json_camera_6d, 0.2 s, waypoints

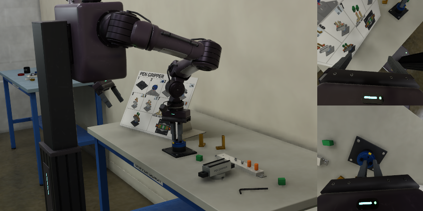R 76 133 1948, 5 97 22, -86 -7 50, 17. L -205 -16 2230, 57 82 -4, -38 22 -90, 110. Base. Camera 621, -5 -97 -22
{"right": {"position": [0.076, 0.133, 1.948], "rotation": [-0.508, 0.214, -0.835, -0.860, -0.072, 0.505], "gripper": 0.017}, "left": {"position": [-0.205, -0.016, 2.230], "rotation": [0.729, -0.531, -0.432, -0.375, 0.217, -0.901], "gripper": 0.110}, "base": [0.000, 0.000, 0.000]}

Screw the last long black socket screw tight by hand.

{"right": {"position": [0.075, 0.132, 1.948], "rotation": [0.327, 0.191, -0.926, -0.944, 0.115, -0.310], "gripper": 0.017}, "left": {"position": [-0.205, -0.016, 2.230], "rotation": [0.726, -0.534, -0.434, -0.377, 0.220, -0.900], "gripper": 0.110}, "base": [0.000, 0.000, 0.001]}
